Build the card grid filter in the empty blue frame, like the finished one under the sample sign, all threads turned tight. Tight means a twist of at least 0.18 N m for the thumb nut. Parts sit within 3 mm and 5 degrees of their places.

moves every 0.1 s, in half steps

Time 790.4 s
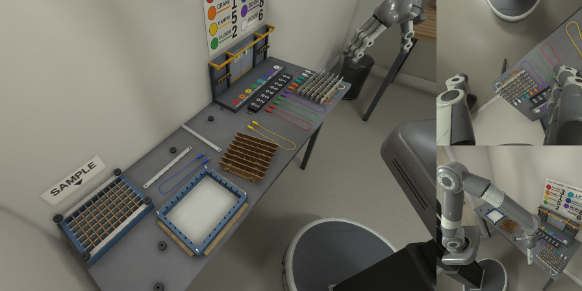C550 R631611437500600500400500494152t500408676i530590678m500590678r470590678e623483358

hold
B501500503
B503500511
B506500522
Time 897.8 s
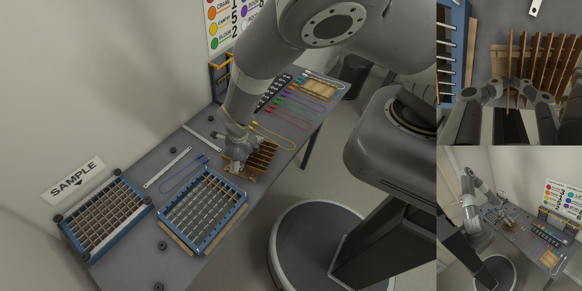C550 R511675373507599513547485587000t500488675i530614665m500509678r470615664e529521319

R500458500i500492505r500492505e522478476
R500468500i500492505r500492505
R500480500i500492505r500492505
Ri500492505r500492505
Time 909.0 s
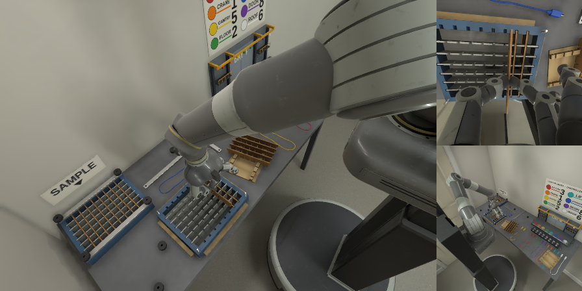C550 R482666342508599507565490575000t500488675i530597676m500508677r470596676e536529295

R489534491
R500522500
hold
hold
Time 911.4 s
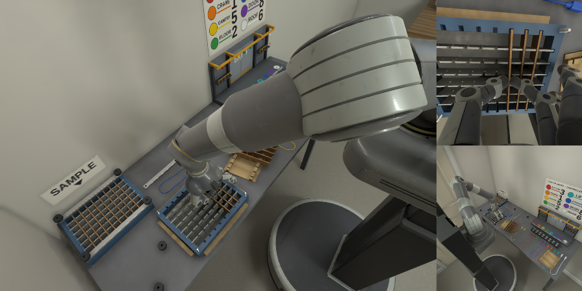C550 R481677341507600506566491575001t500487675i530597676m500511678r470596676e531537296

Rt500496500m500503499
Rt500496500
Rt500496500
hold
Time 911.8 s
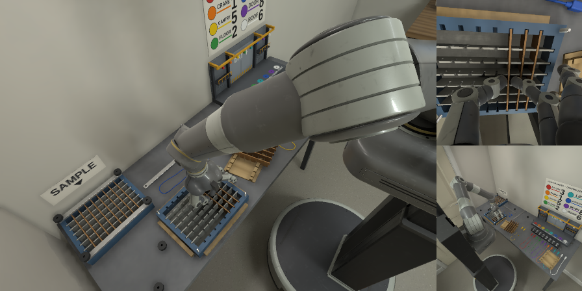C550 R481677341508600506566490575007t500483675i530597676m500513677r470596676e531537296

Rt500497500
hold
Rt500498501
hold
R500494500t500501501i500528481m500500501r500529481
R500484500t500502501
R504468506t500499501i500522484m500501501
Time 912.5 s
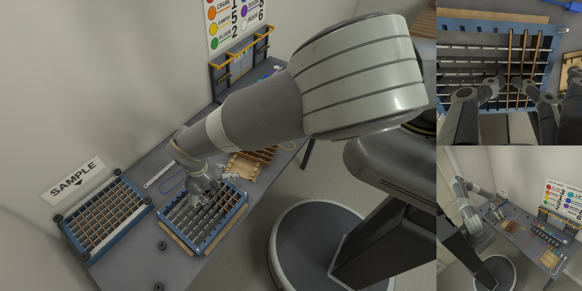C550 R481675341508600506566490575009t500482675i530617663m500514678r470617664e531536296

R513452515500498500500t500503499i500505495m500494498r500506495
R529456534500494500500t500502500i500502498m500499500r500502498
R549476558502490500500t500504499i500499500m500494498
R562492575504488498500t500508497i500494505m500489495r500497503
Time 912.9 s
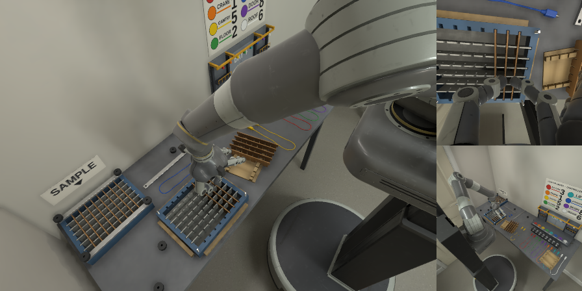C550 R487667349507600507562490577004t500484675i530623658m500511677r470623658e534527300

R566498579504488498500t500500501i500501499m500503501r500501499e495476537
R566500577504488498500t500499501
R568500577504488498500
R566500577504488498500m500503501
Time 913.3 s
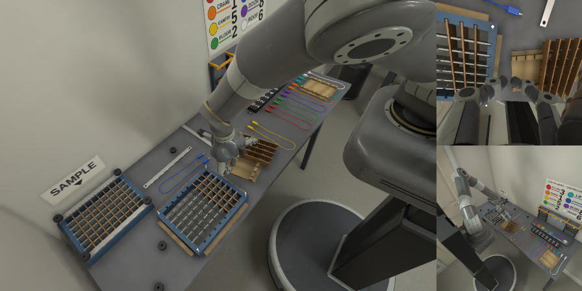C550 R502667367507599510554487583005t500485676i530623658m500513678r470624658e533521310

R566500577504488498500i500501499
R560506570504490500500
R548516554502492500500
R531522534502496498500
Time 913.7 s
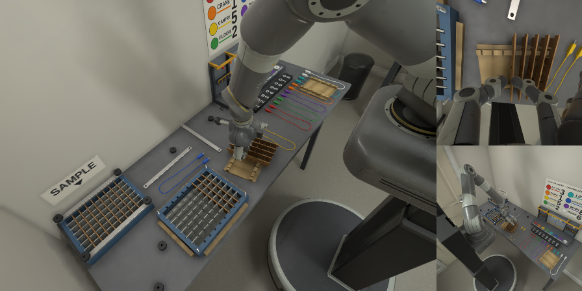C550 R515669382507599513547485587005t500485676i530624657m500513678r470624657e531516325

R511524513
R502520502
hold
hold
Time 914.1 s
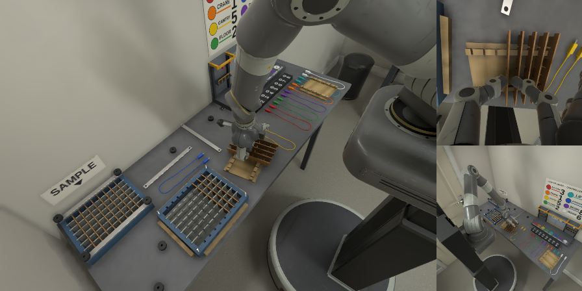C550 R517673384508599513547484587005t500485676i530624657m500513678r470624657e528519328

hold
R500500498
hold
hold
R500500500
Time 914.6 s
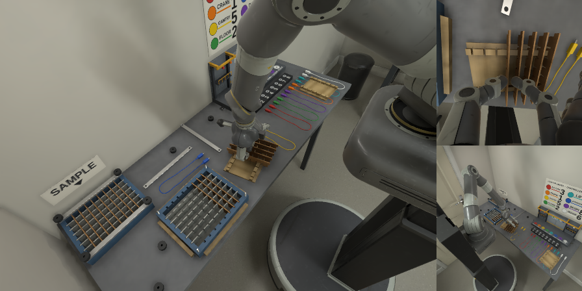C550 R516673384508599514547484587005t500485676i530624657m500513678r470624657e528519328

hold
hold
R498508498500498500500
R498514498
R500518500
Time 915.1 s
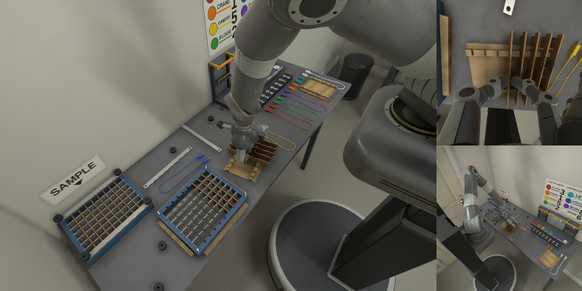C550 R516675383508599514546484587005t500485676i530624657m500513678r470624657e527520328

R500520500
R500518500
R500512500
hold
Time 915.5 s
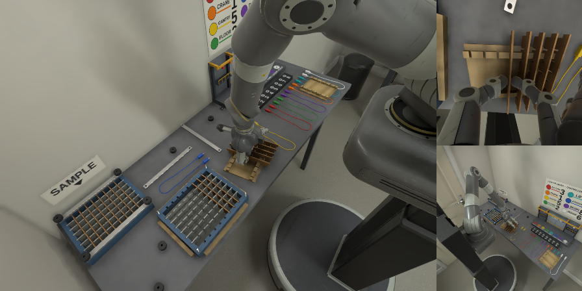C550 R516678383508599514546484587005t500485676i530624657m500513678r470624657e526523330

hold
Rt500504500m500497500
Rm500496500
Rt500504500m500496500
R500502500t500504500m500501500
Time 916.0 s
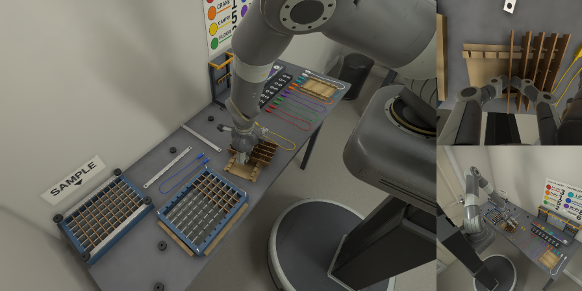C550 R516678383508599514546484587001t500487676i530624657m500511678r470624657e526523330

Rt500504498i500498502m500492497r500498501
Rt500509496i500495505m500484493r500493506
R500498500t500512494i500493506m500478489r500493506
R500490500i500492506r500492506
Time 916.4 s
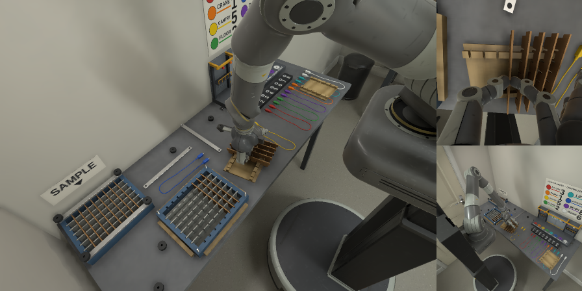C550 R516678383508599514546484587000t500489675i530621660m500510678r470619661e526523330

R500478500t500513494i500492506m500479490r500492506
R502464500i500492506r500492506
R502454500i500492505r500492505
R500462500i500492505r500492505
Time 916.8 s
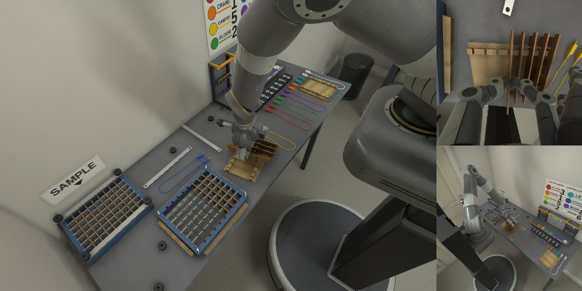C550 R516671383507599514546485587000t500489675i530611668m500510677r470610668e529517327

R498474500500500500500i500492505r500492505
R500488502i500492505r500492505
Ri500492505r500492504
hold
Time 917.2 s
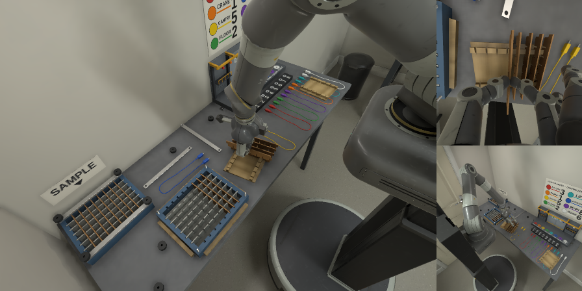C550 R516667383507599513546485587000t500489675i530601674m500510677r470600674e531515326

R500500500
R500498500i500499500r500497501
R500488500
R498478496
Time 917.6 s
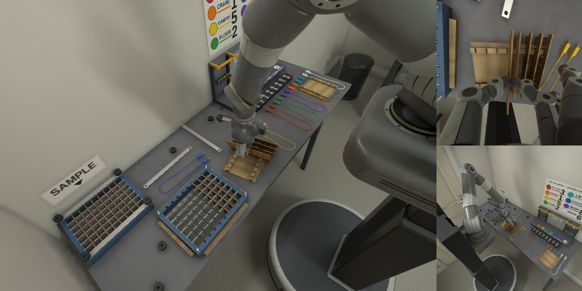C550 R516666383507599514546485587000t500489675i530598675m500510677r470595676e532515325

R480474475500504500500i500498501
R458478453498508500500
R443488432498508500500e511518433
R434498425498510502500e509528429
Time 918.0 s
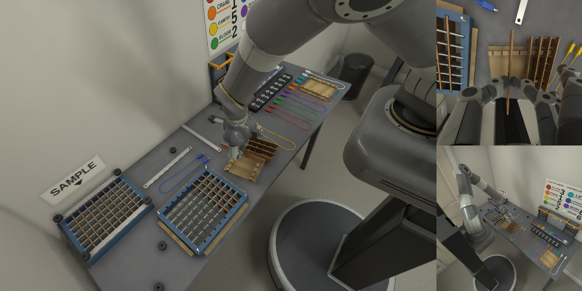C550 R508662374507599512550486585000t500489675i530596676m500510677r470595676e535515314

R432500421498512502500
R432500419496510502500
R430500419496510502500
R432500421496512502500
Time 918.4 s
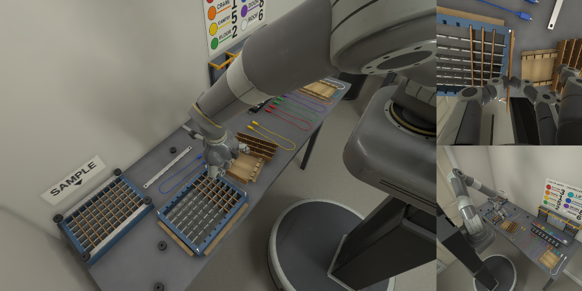C550 R492662356507599510558488581000t500489675i530596676m500510677r470595676e537522301

R432500421496512502500
R434504423496510502500
R449522440498508502500
R467536460498506502500
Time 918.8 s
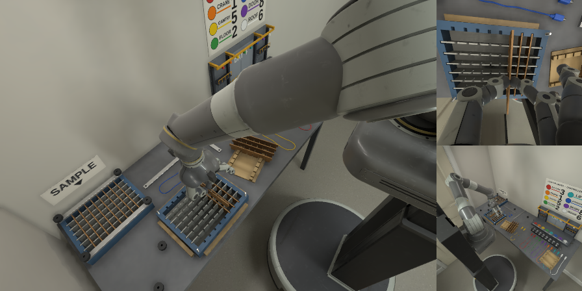C550 R479664339507599508565490576000t500489675i530596676m500510677r470595676e536530294

R483536481
R496528496
R502516502
hold
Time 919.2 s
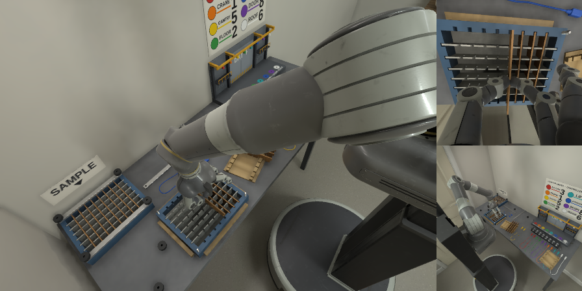C550 R477670337507600507566490575000t500489675i530596676m500510677r470595676e534535293

hold
hold
hold
R498506500
R498512500500500498500
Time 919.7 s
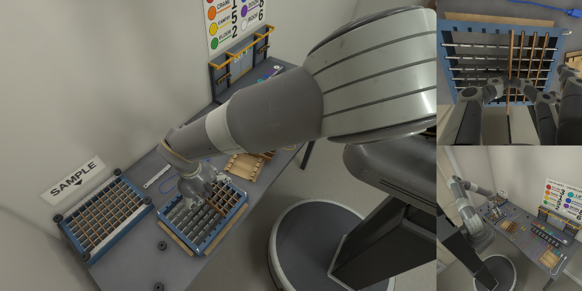C550 R476671337506600507565491575000t500489675i530596676m500510677r470595676e534535293

R500516502
R500518502
R500518500
R500516500
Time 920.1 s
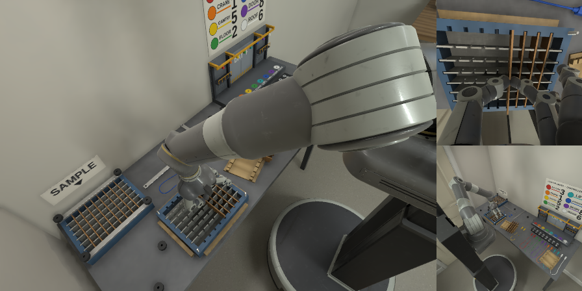C550 R476675337507600507565490575000t500489675i530596676m500510677r470595676e532538294

R502514500
R502512500
R500508500
hold
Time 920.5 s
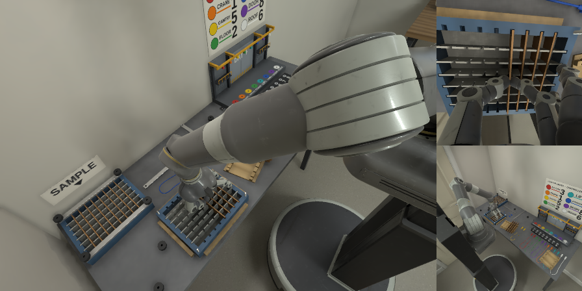C550 R476677337507600507565490575000t500490675i530596676m500510677r470595676e531540294

hold
Rt500509496i500499500m500484493
Rt500503499i500499500m500494498
Rt500499500i500501500m500501500
Rt500498500i500501500m500502500
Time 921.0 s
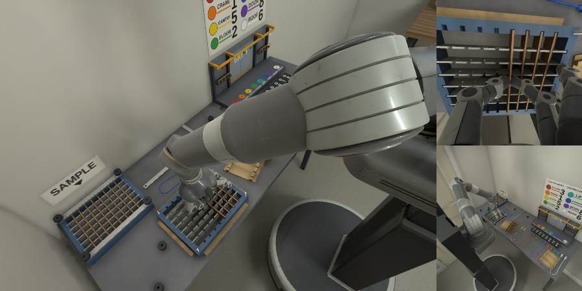C550 R477677337507600507565490575000t500489675i530596676m500512678r470595676e531540294

Rt500496500m500503500
Rt500495500m500503499
Rt500493501i500514492m500504500r500514493
Rt500492501i500521487m500505500r500520489
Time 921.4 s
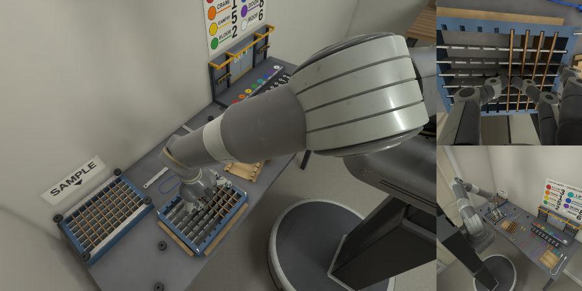C550 R476677337507600507565490575005t500485675i530603673m500514677r470602673e531540294

Rt500492502i500520487m500505501r500522486
Rt500493501i500514490m500505501r500515489
Rt500494501i500510492m500505501r500511491
Rt500495501
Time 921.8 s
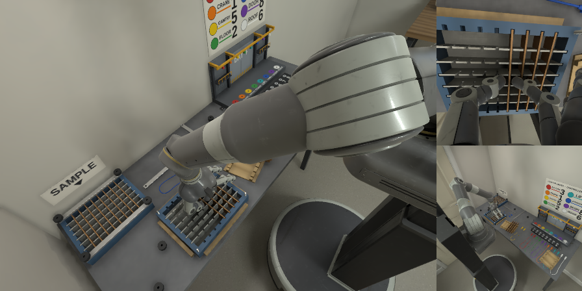C550 R476677337507600507565490575012t500480675i530622660m500515677r470621660e531540294

Ri500504496m500506502
Rr500502498
R500498502t500502501m500500502
R500488502t500504500i500501499m500498501r500501499
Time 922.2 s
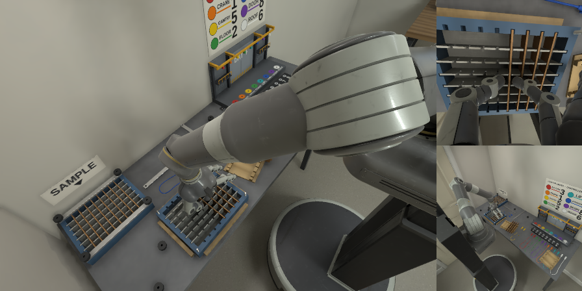C550 R476677337507600507565490575013t500480676i530624657m500516678r470624657e531539294

R504472504
R511454511500498500500t500503499i500500501m500495498r500500501e516466499
R524450528500496500500t500507497i500496504m500488495r500496504e516460505
R544470555502494498500t500501500i500501500m500500501r500501500
